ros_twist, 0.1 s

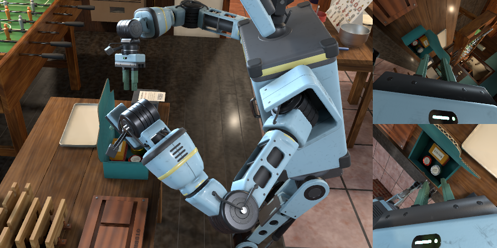R 547 -114 250, -4 42 -91, 79 -54 -28, 30. L 526 268 331, 38 -62 -68, 67 -32 67, 30. Base. Camera 348 1144 1002, -1 -81 -59, -100 -2 4

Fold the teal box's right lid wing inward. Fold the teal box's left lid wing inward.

right_twist: {linear: {x: 0.113, y: -0.115, z: 0.017}, angular: {x: 0.29, y: -0.48, z: 0.79}}
right_gripper: {position: 0.030}
left_twist: {linear: {x: 0.137, y: -0.087, z: -0.133}, angular: {x: -0.22, y: 0.99, z: 0.44}}
left_gripper: {position: 0.030}
cmd_vel: {linear: {x: 0.000, y: 0.000}, angular: {z: 0.00}}
